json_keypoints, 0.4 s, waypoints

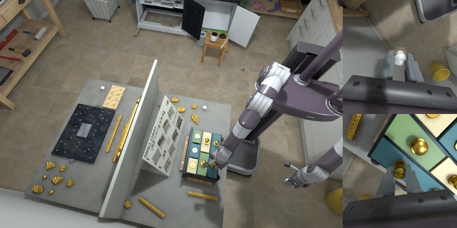R 497 -334 144, 1 0 -100, -56 -83 0, 26. L 479 52 202, 0 0 -100, -82 57 0, 26. Base. Camera 863 -513 1255, -47 -13 -87, -31 95 3
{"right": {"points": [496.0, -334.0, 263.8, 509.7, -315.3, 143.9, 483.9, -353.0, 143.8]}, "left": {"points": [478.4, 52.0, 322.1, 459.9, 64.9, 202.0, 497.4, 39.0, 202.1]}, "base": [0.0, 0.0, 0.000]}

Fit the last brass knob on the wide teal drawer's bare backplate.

{"right": {"points": [495.6, -333.9, 253.8, 507.2, -319.5, 133.9, 486.4, -348.8, 133.8]}, "left": {"points": [477.5, 50.9, 321.7, 468.6, 57.5, 201.8, 486.0, 45.5, 201.7]}, "base": [0.2, -0.1, 0.000]}
